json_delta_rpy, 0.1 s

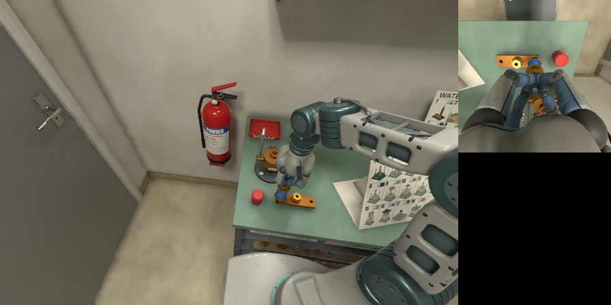R 395 32 978, 0 0 -100, 72 70 0, 3, tips 0 -8 156, 9 0 157, 0 14 158, -13 0 157. Base. Camera 16 173 1559, 62 8 -78, 13 -99 0

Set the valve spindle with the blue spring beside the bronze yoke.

{"arm": {"grip": 0.00, "thumb": {"thumb_x": 0.0, "thumb_y": -0.1, "thumb_z": 1.0}, "index": {"index_x": 0.0, "index_y": 1.0, "index_z": 1.0}}}
